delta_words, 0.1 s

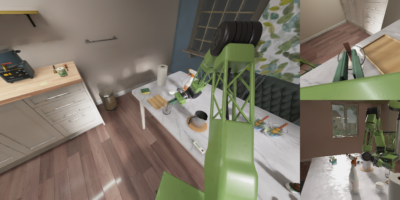R 150 596 609, -89 40 -22, -24 -1 97, 12. Base. Camera 698, 0 67 74, 100 0 0

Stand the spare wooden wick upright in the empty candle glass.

R right 0 open 14 B500500500
